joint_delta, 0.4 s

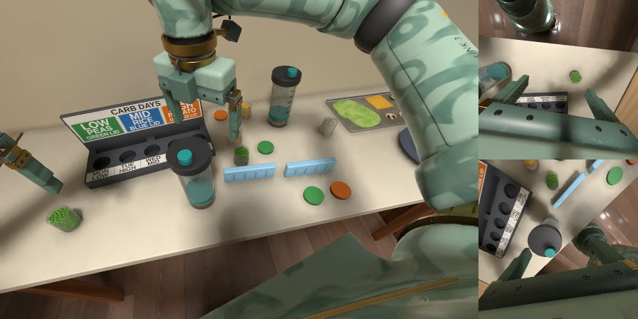R joints 107 30 -82 110 -119 124 88, 408 -99 284, 1 0 -100, -77 -64 0, 110. L joints 96 48 -73 113 146 -134 -87, 428 218 259, 0 0 -100, 37 93 0, 110. Torso joints 358. Base. Head -26 51. Camera 127 -33 529, 56 -28 -78, -44 -90 0

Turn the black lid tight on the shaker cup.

R517642512617527522468500 L499500500499499500499500 B500500500
